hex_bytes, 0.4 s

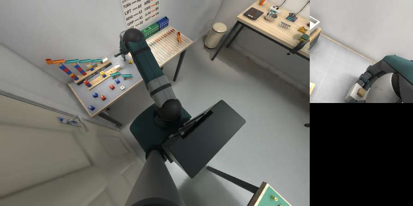R -295 772 760, -7 100 -2, -38 -1 92, 25, tips 15 28 124, 21 68 125, 5 68 125. Base. Camera 1583, 0 93 36, 100 0 0

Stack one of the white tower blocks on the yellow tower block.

B246FB61981B7E46C7E52800800800800800800800800800800800800
